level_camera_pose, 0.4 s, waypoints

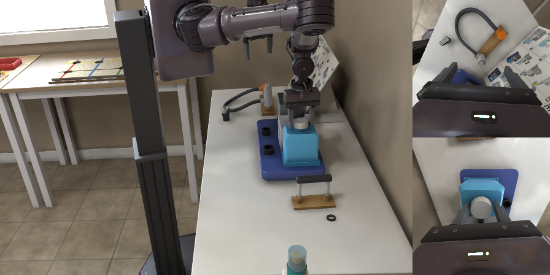R 262 686 1280, 0 100 0, -100 0 -3, 56. L 177 604 1797, 1 100 0, 85 -1 52, 110. Base. Camera 872, -4 49 87, 100 8 0
R565671570500600500400500497056 L544651699501600500585499552110 B500500500

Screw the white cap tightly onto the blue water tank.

R566671570500600500400500497042
